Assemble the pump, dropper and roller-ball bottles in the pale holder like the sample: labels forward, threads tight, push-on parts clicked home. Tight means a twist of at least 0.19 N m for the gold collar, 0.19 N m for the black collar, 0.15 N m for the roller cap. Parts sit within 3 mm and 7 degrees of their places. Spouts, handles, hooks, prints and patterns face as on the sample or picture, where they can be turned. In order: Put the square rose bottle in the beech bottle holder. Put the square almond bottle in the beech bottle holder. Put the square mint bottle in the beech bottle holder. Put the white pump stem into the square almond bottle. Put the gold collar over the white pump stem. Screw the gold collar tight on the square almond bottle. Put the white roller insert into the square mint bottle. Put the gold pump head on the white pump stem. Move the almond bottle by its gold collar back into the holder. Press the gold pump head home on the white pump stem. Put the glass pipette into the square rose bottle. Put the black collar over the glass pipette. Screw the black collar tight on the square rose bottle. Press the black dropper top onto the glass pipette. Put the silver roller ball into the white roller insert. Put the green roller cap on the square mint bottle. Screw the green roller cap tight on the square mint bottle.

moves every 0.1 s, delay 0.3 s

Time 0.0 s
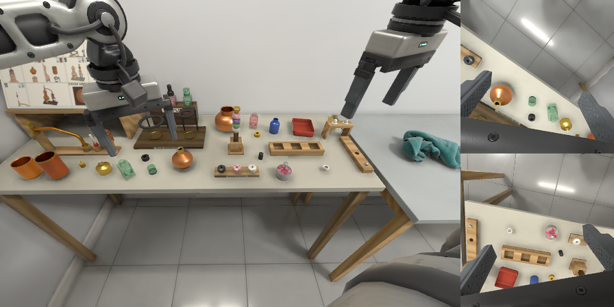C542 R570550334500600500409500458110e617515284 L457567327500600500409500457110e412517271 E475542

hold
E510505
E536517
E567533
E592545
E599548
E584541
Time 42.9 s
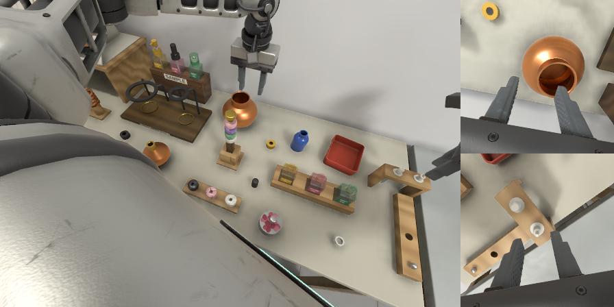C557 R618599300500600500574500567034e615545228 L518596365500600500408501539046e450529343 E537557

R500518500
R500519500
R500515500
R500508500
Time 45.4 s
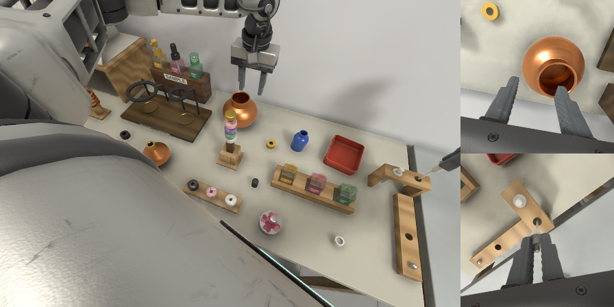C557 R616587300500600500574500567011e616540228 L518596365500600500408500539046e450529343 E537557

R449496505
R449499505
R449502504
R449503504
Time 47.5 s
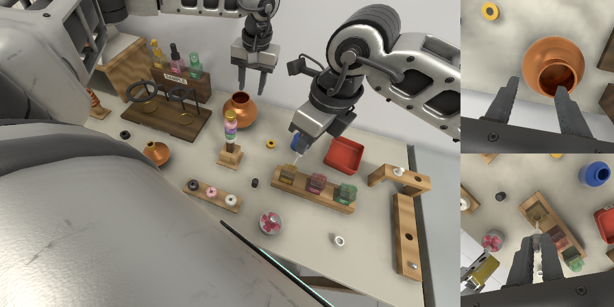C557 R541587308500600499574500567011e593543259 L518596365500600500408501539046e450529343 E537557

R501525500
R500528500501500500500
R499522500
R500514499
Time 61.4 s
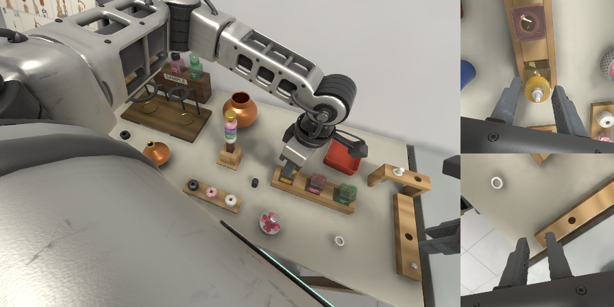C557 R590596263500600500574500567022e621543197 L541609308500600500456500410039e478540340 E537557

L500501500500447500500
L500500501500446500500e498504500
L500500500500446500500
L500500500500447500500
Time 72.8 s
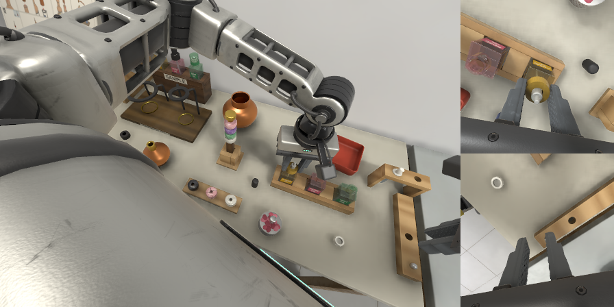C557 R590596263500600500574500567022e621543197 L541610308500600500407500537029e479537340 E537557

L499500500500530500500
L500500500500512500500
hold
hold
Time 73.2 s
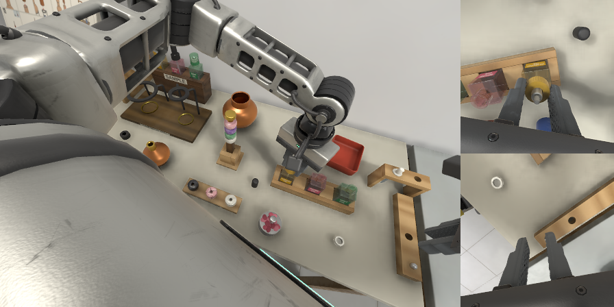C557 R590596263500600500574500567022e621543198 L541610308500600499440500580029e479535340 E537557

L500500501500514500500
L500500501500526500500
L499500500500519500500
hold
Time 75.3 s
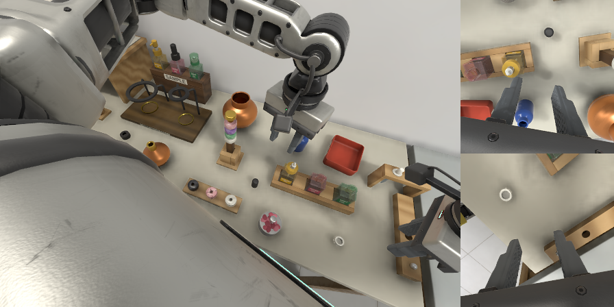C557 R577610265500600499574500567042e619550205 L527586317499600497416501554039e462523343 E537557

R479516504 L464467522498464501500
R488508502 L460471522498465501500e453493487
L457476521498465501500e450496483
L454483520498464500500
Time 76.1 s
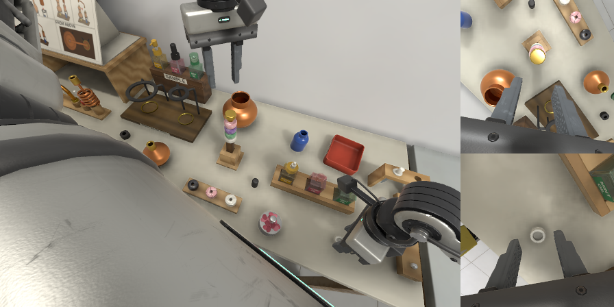C557 R566620267500600500574500567042e615559214 L493564335504600492410501456039e420520331 E537557

L449514512499465499500
L450518510499464499500
L451520510499464499500
L451521510500465499500e477521457
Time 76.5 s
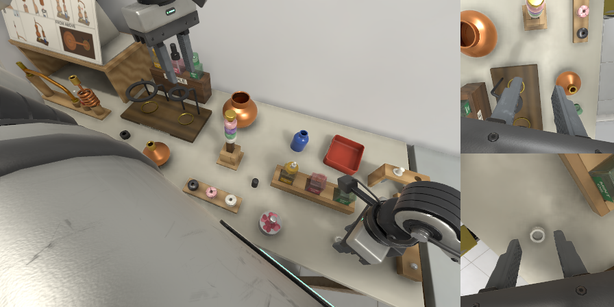C557 R566620267500600500574500567042e615559214 L471567341510599493446500416039e401529316 E537557

L451521509500465499500e481518458
L451522508500464499500e485515459
L451522509500464499500e489513462
L451521509501465498500e492510464
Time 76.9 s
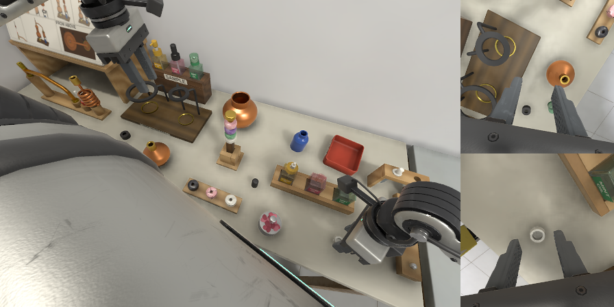C557 R566620267500600500574500567042e615559214 L447578346515599500504499400039e391538297 E537557

L451521509501465499500e495509470
L451521509501464499500e497509474
L451521509501464499500e498507477
L451522509501464499500e499506481
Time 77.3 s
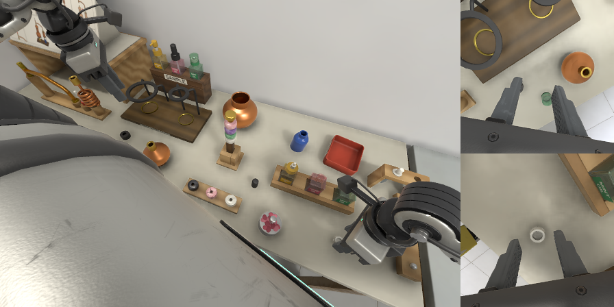C557 R566620267500600500574500567042e615559214 L425587350515599509555499417039e387543282 E537557

L452521509502465500500e500506485
L451521509502465500500e501507490
L451521509502464500500e501506494
L451521509502464500500e502508499
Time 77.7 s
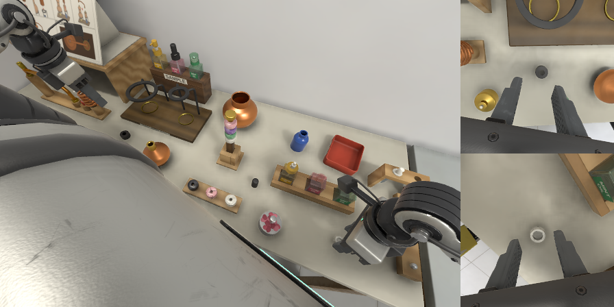C557 R566620267500600500574500567042e615559214 L404597354509598518590499457039e386546274 E537557

L451521509502465501500e502507504
L452522509502465501500e502506508
L452523510502464501500e503506513
L453524510502464501500e504506517
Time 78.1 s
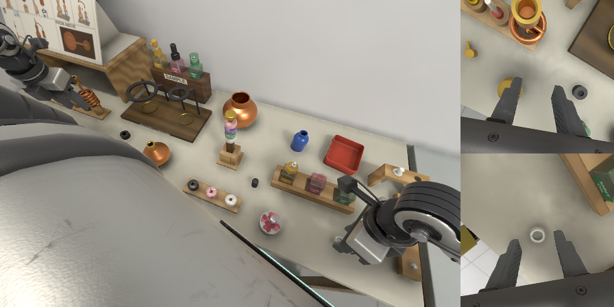C557 R566620267500600500574500567042e615559214 L385605357500598522600500504039e387549273 E537557

L456524509502466502500e504505520
L467520507502474502500e504505519
L480515505501482501500
L491508503501490501500
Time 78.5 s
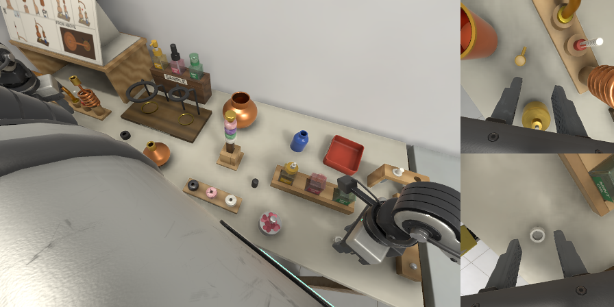C557 R566620267500600500574500567042e615559214 L362617361486597520581500559039e389552280 E537557

L497503501500497501500
L500500500
hold
hold
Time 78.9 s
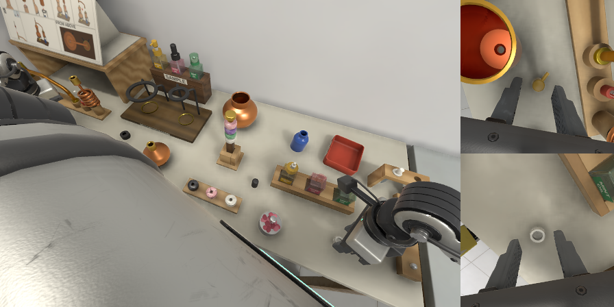C557 R566620267500600500574500567042e614559214 L359620362482597518573500568039e390553284 E537557

hold
R500508500
R501516499
R501515499
R501510500
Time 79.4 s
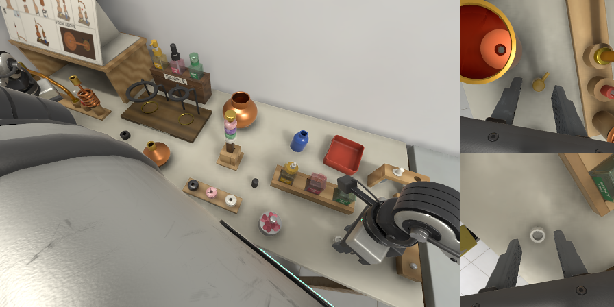C557 R566621267500600500574500567042e614560214 L359620362482597518573500568039e390553284 E537557

hold
hold
hold
R500500500500500500468
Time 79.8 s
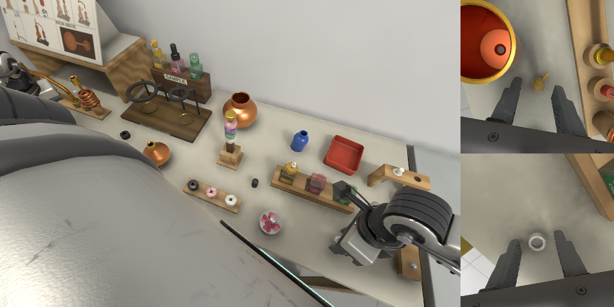C557 R566626267500600500574500567042e614562214 L359620362482597518573500568039e390553284 E537557

hold
hold
hold
hold
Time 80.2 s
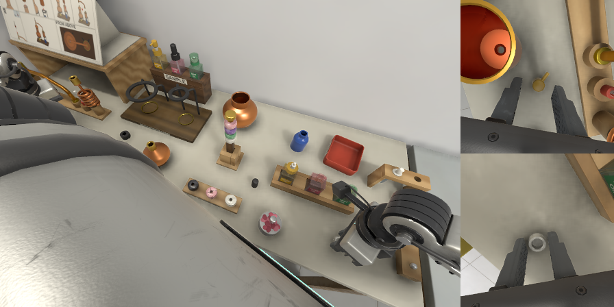C557 R566626267500600500574500567019e614562214 L359620362482597518573500568039e390553284 E537557

hold
R500490500
R500478502
R503467511
R506462520
R509462528
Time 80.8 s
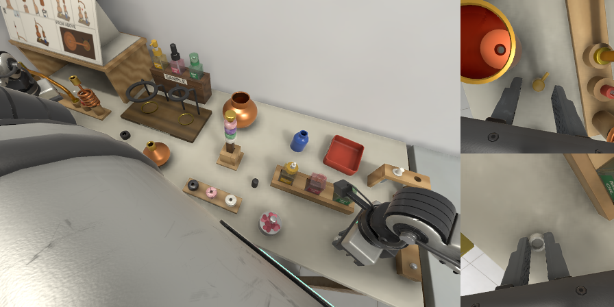C557 R566621267500600500574500567019e614560214 L359620362482597518573500568039e390553284 E537557

R511467534
R512476539
R512486540
R510496530
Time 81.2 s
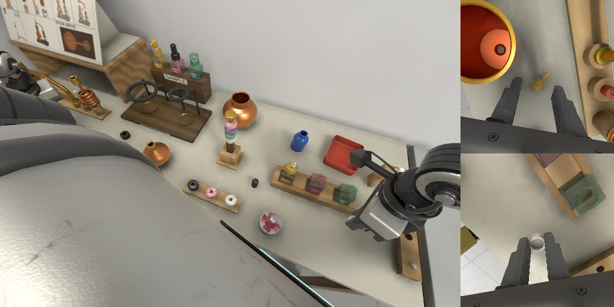C557 R570606279500600500574500567019e615553223 L359620362482597518573500568039e390553284 E537557

R507502519
R504504510
R501503506
hold
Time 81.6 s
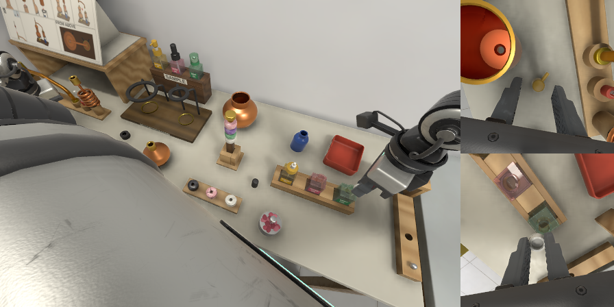C557 R574603292500600499574501567019e612551231 L359620362482597518573500568039e390553284 E537557

hold
hold
hold
R500501500
R500503500
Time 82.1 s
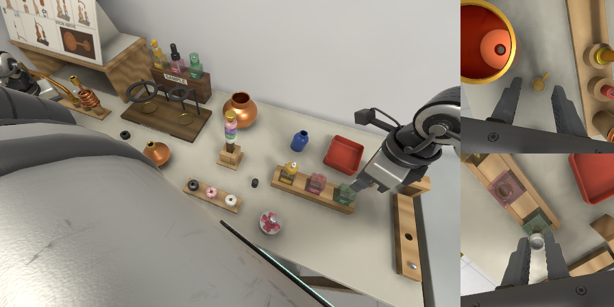C557 R574603293500600500574500567019e612551232 L359620362482597518573500568039e390553284 E537557

R500505500
R500505500500502500500
R500505500500508500500
R501504500500515500500
R501503500500518500500
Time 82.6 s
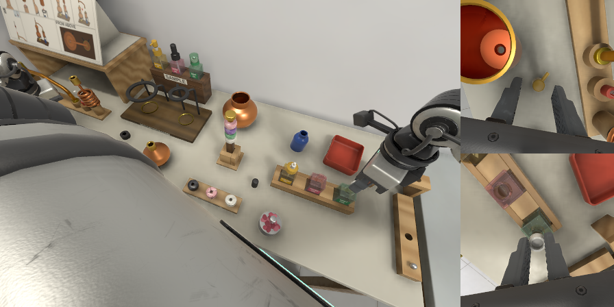C557 R574605293500600500575500566019e612552232 L359620362482597518573500568039e390553284 E537557

R500503500500517500500
R500505500500510500500
R500506500
R500506500
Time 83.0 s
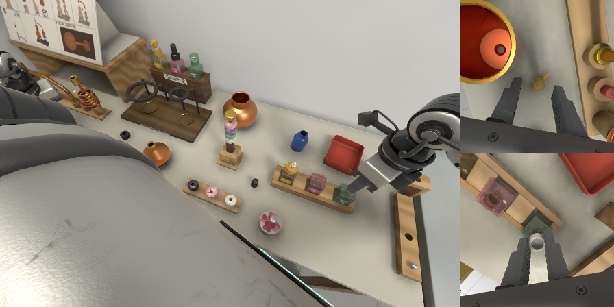C557 R575607293500600500589500546019e611554231 L359620362482597518573500568039e390553284 E537557

R500507500
R500509500
R500511500
R500514499
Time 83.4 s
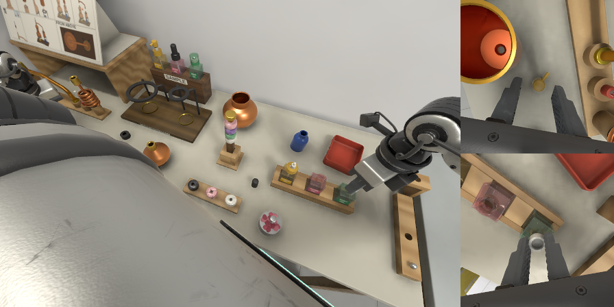C557 R575608294500600500590500544019e611555231 L359620362482597519573500568039e390553285 E537557

R500516499
R500500501
hold
R500500501
hold
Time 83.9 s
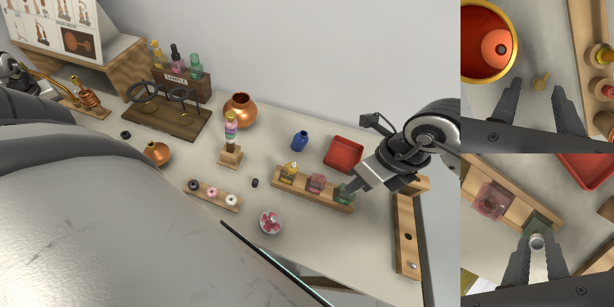C557 R575608294500600500590500544019e611555232 L359620362482597519573500568039e390553285 E537557

hold
hold
R500500499500500500512 L501505501502500501500
R500499499 L501510502503500503500
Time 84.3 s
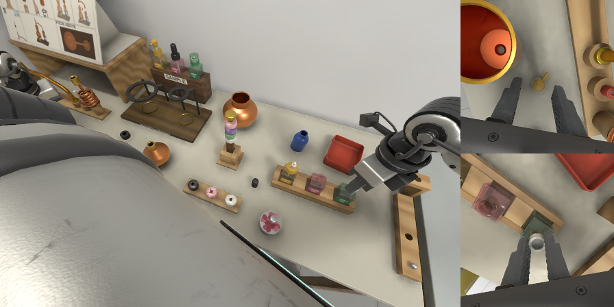C557 R575608293500600500590500544019e611555231 L359620362482597518573500568039e390553284 E537557

R500494500 L501514502503500503500
R500488501 L501515502
R500491500 L501512500501500500500
L500508500
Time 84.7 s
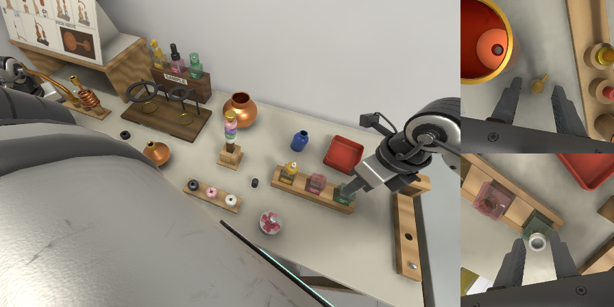C557 R575607293500600500590500544031e611554231 L359624363479595522573501568039e390554283 E537557

hold
R500500500
hold
L500500500500500501470
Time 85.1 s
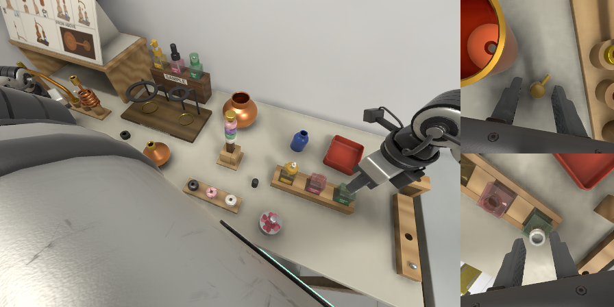C557 R575604293500600500590500544031e611553231 L359628363479595522573500568039e390555284 E537557

hold
L500500500500500500500
hold
hold
hold
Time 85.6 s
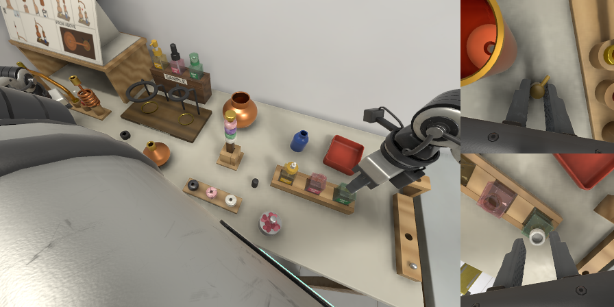C557 R575604293500600500590500544031e611553231 L359628363479595523573500568016e390555284 E537557

R511497504500501500500 L501488500500503500500
R524493508500502500503 L501475500500507500500e496493492
R538489513500502500500 L505462499500515500500e494489487
R546489516500502500500 L510454499500522500500e494488483
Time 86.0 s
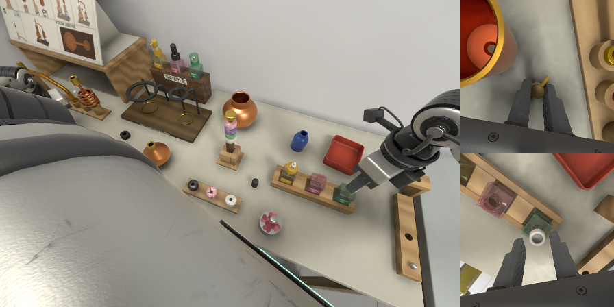C557 R576604294500600500590500544031e612553231 L359626363479595523575500567016e390554283 E537557

R550493517500503500500 L518452499500526500500e494487485
R549498517500503499500 L526455499500528500500e495488487
R539502514500502499500 L536463498499528500500e497492488
R526504509501501500500 L543471497499527500500e498495491
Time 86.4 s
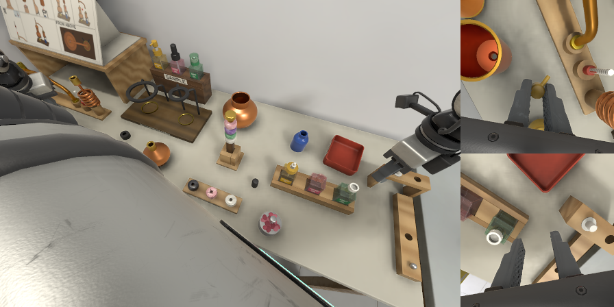C557 R598600301499600499592501539034e613548231 L365604362488595529593500537016e387549277 E537557

R513504505501501500500 L548480496500527499500e499497493
L552487496500528499500e500500496
R500501500 L554493497500528499500
L554497497500527499500
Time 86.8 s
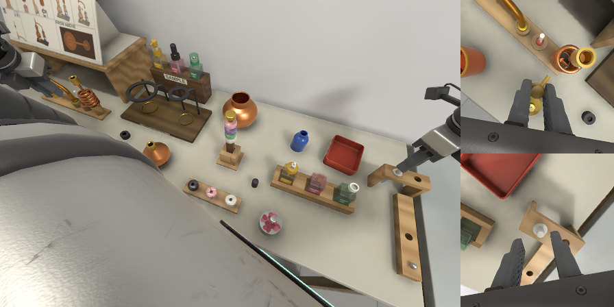C557 R608601305499600500593501538034e613547233 L384593361501595531600500496016e386547272 E537557

L554499497499527500500e500500507
L554500497499527500500e501501512
L554500497500527499500e501499514
L553500496500528499500e501496517
